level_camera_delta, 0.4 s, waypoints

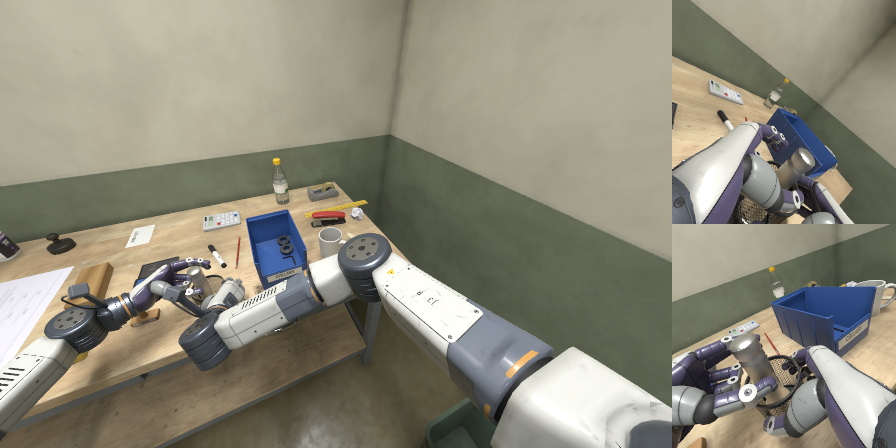R -330 518 363, -71 60 36, 45 0 89, 73, tips 15 4 124, 21 91 126, 4 92 125, -12 87 122, -28 89 109. L -344 454 374, 95 21 23, 22 7 -97, 65, tips 15 -7 124, 23 -87 126, 6 -87 125, -10 -40 66, -22 -39 60. Camera 580, 0 60 80, 100 0 0

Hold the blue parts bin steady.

R500500500500500500485t500513500i500493500m500496500r500498500l500501500 L444454487500500500501t500500500i500500500m500500500r500500499l500500500
